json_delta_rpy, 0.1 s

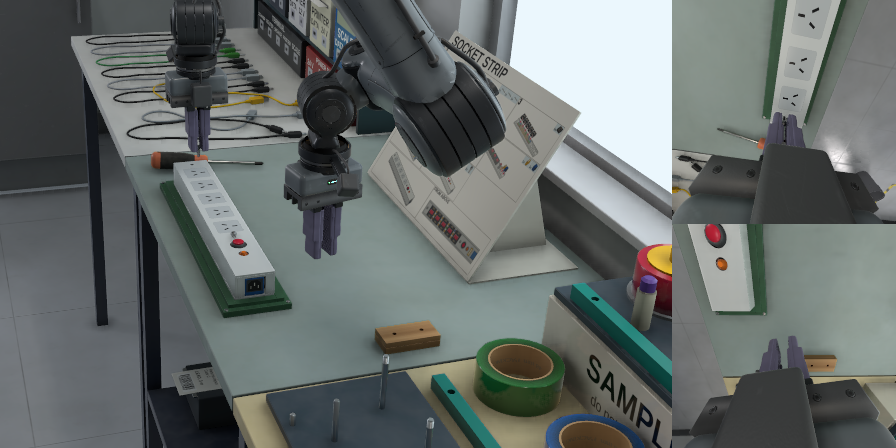R 180 -97 107, 1 1 -100, 98 19 2, 14. L 109 323 99, 2 -2 -100, -100 1 -2, 7. Base. Camera -281 -1317 786, 33 83 -44, 94 -34 5

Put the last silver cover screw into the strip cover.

{"right": {"position": {"x": 0.3, "y": -0.4, "z": 0.4}}, "left": {"position": {"x": -1.7, "y": 3.7, "z": -3.9}, "rotation": {"roll": 0.2, "pitch": 0.2, "yaw": 0.1}, "grip": 0.00}}
